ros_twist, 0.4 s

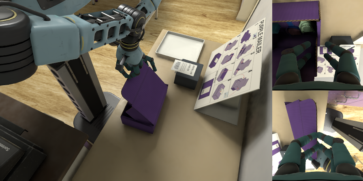R 338 1 1042, -9 -2 -100, -96 -27 9, 0, tips 18 -7 129, 19 3 129, -19 8 130, -19 -2 127. L 353 116 926, 62 16 -77, -22 97 2, 35, tips 19 26 131, 19 -25 131, -19 -26 131, -19 26 131. Base. Camera 626 -309 1535, -36 43 -83, 80 59 -5

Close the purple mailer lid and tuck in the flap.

right_twist: {linear: {x: -0.001, y: 0.000, z: 0.000}, angular: {x: 0.00, y: 0.00, z: 0.00}}
right_gripper: {position: 0.000}
right_thumb: {thumb_x: 0.000, thumb_y: -0.037, thumb_z: 0.027}
right_index: {index_x: 0.000, index_y: 0.071, index_z: 0.050}
right_middle: {middle_x: 0.000, middle_y: 0.062, middle_z: 0.048}
right_ring: {ring_x: 0.000, ring_y: -0.064, ring_z: 0.047}
left_twist: {linear: {x: -0.004, y: 0.000, z: 0.002}, angular: {x: 0.00, y: 0.00, z: 0.00}}
left_gripper: {position: 0.036}
left_thumb: {thumb_x: 0.000, thumb_y: 0.000, thumb_z: 0.000}
left_index: {index_x: 0.000, index_y: 0.000, index_z: 0.000}
left_middle: {middle_x: 0.000, middle_y: 0.000, middle_z: 0.000}
left_ring: {ring_x: 0.000, ring_y: 0.000, ring_z: 0.000}
cmd_vel: {linear: {x: 0.000, y: 0.000}, angular: {z: 0.000}}
